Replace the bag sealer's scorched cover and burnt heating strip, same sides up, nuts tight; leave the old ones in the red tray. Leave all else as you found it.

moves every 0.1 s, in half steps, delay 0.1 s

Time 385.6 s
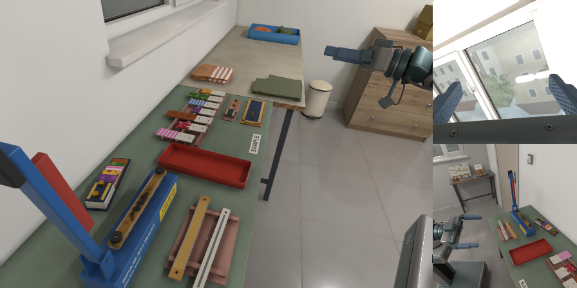C537 R574544411418507557443470423110e635479315

hold
B505500500
B516500500
B532500500
B546500500
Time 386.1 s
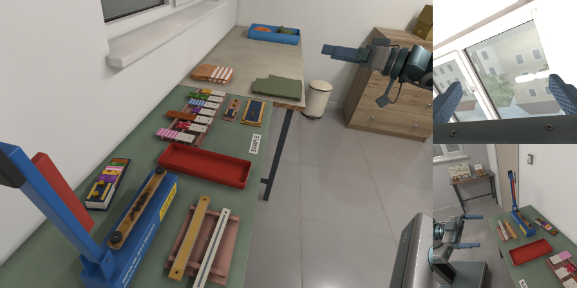C537 R570544415418507557443470423110e630479318

B556500500
B559500499
B557500499
B549500499
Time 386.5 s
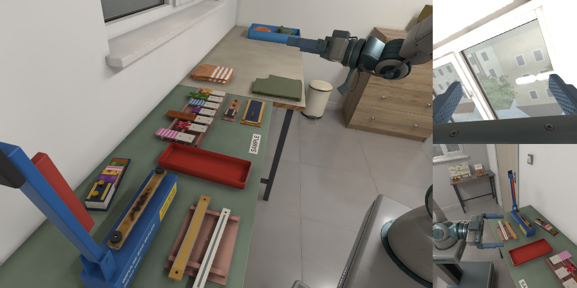C537 R551544430418507557443470423110e611479333

B536500500
B520500500
hold
hold
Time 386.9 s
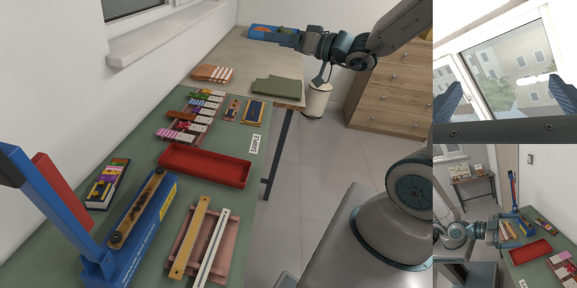C537 R542544436419507557443470423110e603479340

hold
hold
hold
hold
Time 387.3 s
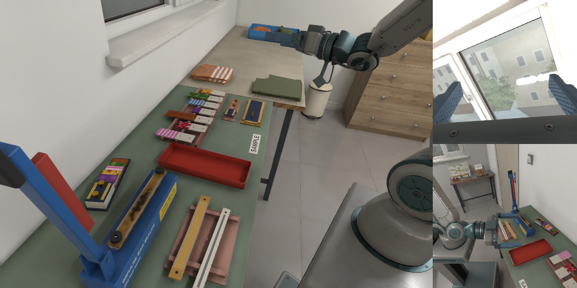C537 R543544436419507557443470423110e604479339

hold
R496502498500498498500
R485508492501494494500
R472514483505486487500
R457522472508480481500
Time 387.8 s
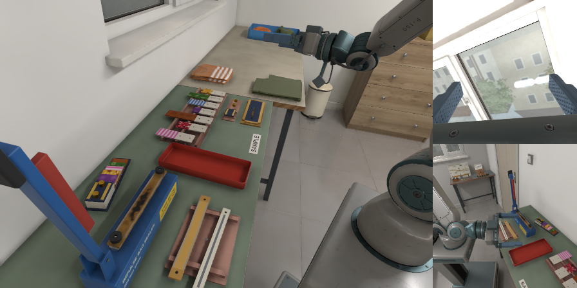C537 R540545434416510554446473420110e603480340

R446532464510472477500
R435542453513466470500
R429550441516458464500
R428556429522452461500
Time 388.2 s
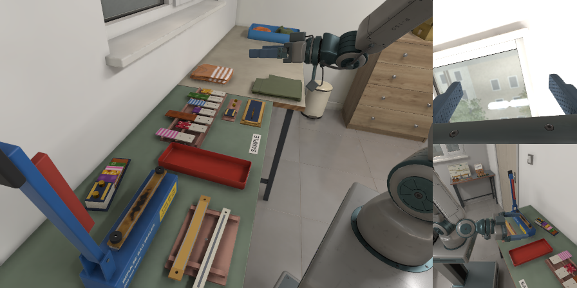C537 R527553425409524534463491408110e600480343

R431564421528446459500
R435570416532440456500
R442576414535434454500
R450576413540430456500
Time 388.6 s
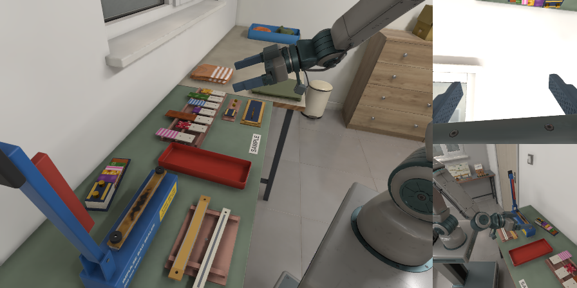C537 R514568408413549504506518402110e594481347

R461578416546426457500
R470576423550422458500
R477572432552418462500
R480566444553416466500
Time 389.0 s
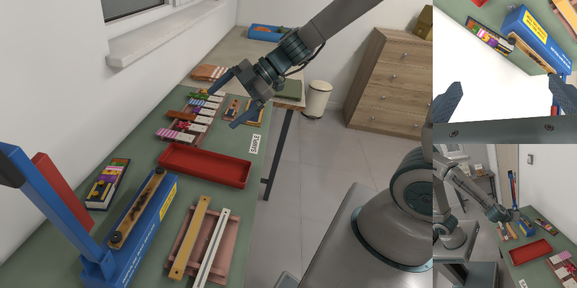C537 R507583391436574482563538432110e586483350

R481560454553416470500
R478552462554416476500
R473544471552416480500
R467536477550416483500
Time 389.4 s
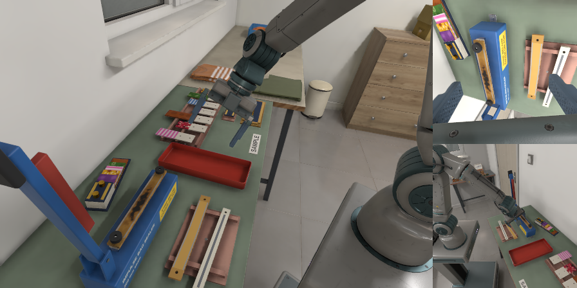C537 R502595383462591483592538498110e577485351

R460528482549420487500
R456522485545424491500
R454514485542430494500
R452510483538436496500
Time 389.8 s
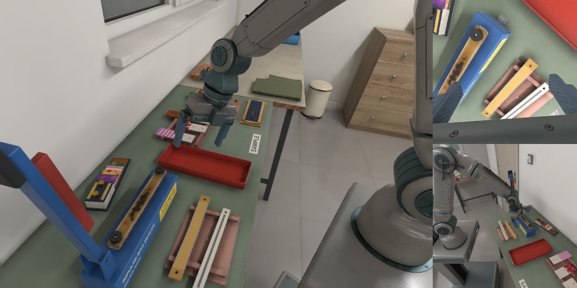C537 R493599380475597498579522558110e568488349

R452506481534444498500
R456504483528450499500
R462502484524458499500e481508496
R468502487518468500500
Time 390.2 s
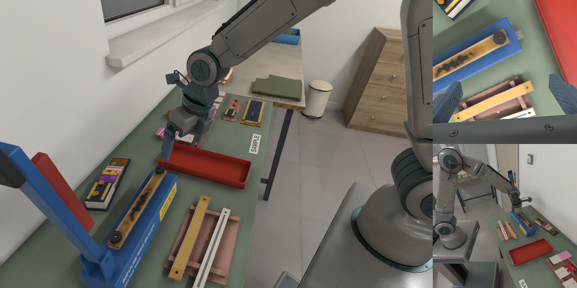C537 R483601376475596509552506585110e563490347

R477500490512478501500
R485500494508486499500
R494500497
hold
